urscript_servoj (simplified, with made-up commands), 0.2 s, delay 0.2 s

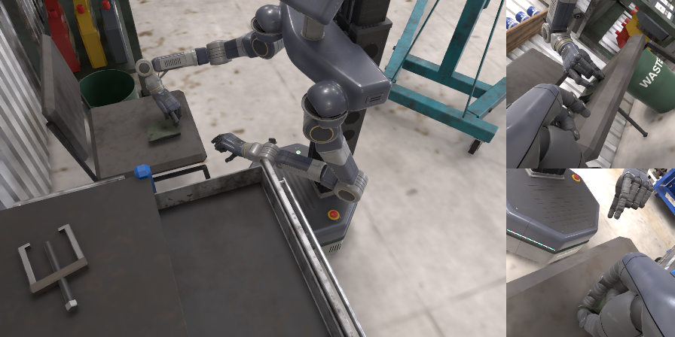R joints 56 58 -70 60 85 -107 -116, 437 -329 494, 0 0 -100, -49 87 -1, 0, tips 16 38 123, 17 54 124, 7 45 63, -12 76 114, -21 41 51. L joints -26 -22 -22 105 1 -10 -23, 305 -112 478, 51 -36 -78, -37 73 -58, 50, tips 15 -2 125, 15 -91 126, 6 -43 74, -10 -41 66, -21 -39 60. Torso joints 240. Camera 544 932 1664, -21 -60 -77, -94 33 0
right: servoj([0.9765, 1.0091, -1.2228, 1.0514, 1.4855, -1.8689, -2.0277])
right: rq_move(255)
right: set_thumb([0.016, 0.038, 0.123])
right: set_index([0.017, 0.054, 0.124])
right: set_middle([0.007, 0.045, 0.063])
right: set_ring([-0.012, 0.076, 0.114])
right: set_little([-0.021, 0.041, 0.051])
left: servoj([-0.4599, -0.3918, -0.3839, 1.8326, 0.0090, -0.1800, -0.4099])
left: rq_move(121)
left: set_thumb([0.015, -0.002, 0.125])
left: set_index([0.015, -0.091, 0.126])
left: set_middle([0.006, -0.043, 0.074])
left: set_ring([-0.010, -0.041, 0.066])
left: set_little([-0.021, -0.039, 0.060])
set_torso([0.240])

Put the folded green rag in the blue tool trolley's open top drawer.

right: servoj([0.9867, 1.0350, -1.2650, 1.0616, 1.5301, -1.8514, -2.0154])
right: set_thumb([0.016, 0.041, 0.122])
right: set_index([0.017, 0.054, 0.123])
right: set_middle([0.006, 0.045, 0.063])
right: set_ring([-0.012, 0.079, 0.115])
left: servoj([-0.4581, -0.3924, -0.3857, 1.8376, 0.0077, -0.1845, -0.4096])
left: rq_move(122)
left: set_thumb([0.015, -0.003, 0.125])
left: set_little([-0.021, -0.039, 0.059])
set_torso([0.238])
